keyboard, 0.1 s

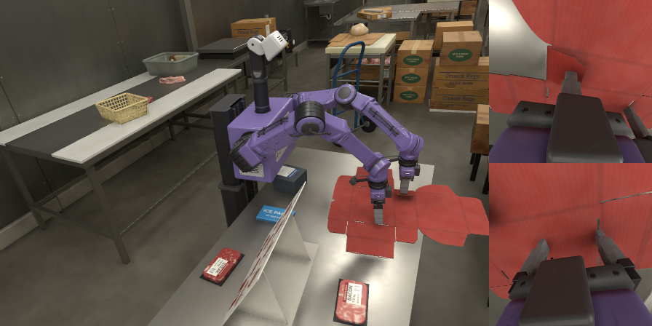R 417 867 1055, 10 99 -4, -33 0 -94, 93. L 548 847 1155, 0 100 0, -33 0 -94, 0. Base. Camera 883, -6 49 87, 99 12 0

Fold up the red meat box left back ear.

R> r8 L> d3 r14 w9
